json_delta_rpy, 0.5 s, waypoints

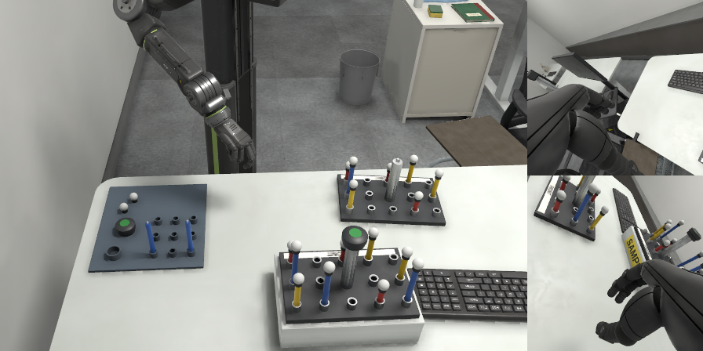R 157 -409 138, 0 -1 -100, 99 -13 0, 33, tips 12 17 104, 20 62 105, 5 62 105, -8 34 55, -18 33 50. L 564 -67 613, 0 0 -100, -100 0 0, 81, tips 13 10 103, 18 -89 104, 3 -90 105, -11 -90 102, -24 -88 86. Base. Camera 677 -1301 957, -35 68 -64, 89 46 1

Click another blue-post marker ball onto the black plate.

{"right": {"position": {"x": -157.4, "y": -85.5, "z": -51.5}, "rotation": {"roll": 0.4, "pitch": 0.2, "yaw": -13.7}, "grip": 0.40, "thumb": {"thumb_x": 0.1, "thumb_y": -0.1, "thumb_z": 0.0}, "index": {"index_x": 0.0, "index_y": -0.3, "index_z": 0.0}, "ring": {"ring_x": 0.0, "ring_y": 0.1, "ring_z": -0.6}, "little": {"little_x": -0.1, "little_y": 0.4, "little_z": -0.7}}, "left": {"position": {"x": 0.4, "y": -0.9, "z": -0.3}}, "base": {"forward": 0.0, "left": 0.1, "turn_left": 0.0}}
